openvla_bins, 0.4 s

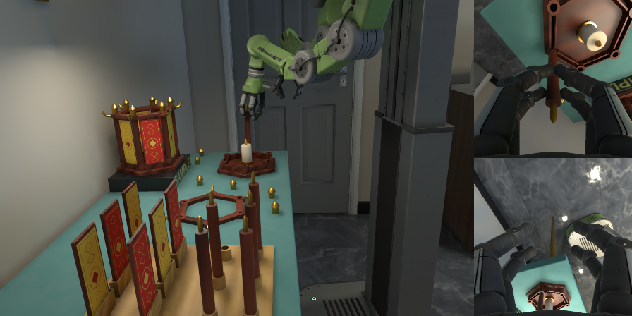R 245 -291 1686, 6 95 31, 91 8 -41, 51, tips 18 -33 147, 18 33 147, -18 32 146, -18 -32 146. L 56 -164 1388, -9 91 40, -59 27 -76, 0, tips 18 8 146, 18 -5 146, -18 -16 147, -18 17 147. Base. Camera 455, -6 -95 -31

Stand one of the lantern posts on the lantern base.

128 128 128 128 128 128 102 128 128 128 128 128 128 128 128 128 128 128 128 128 133 130 128 128 128 1 128 129 128 128 127 128 128 127 128 128 128 128 128 128 128
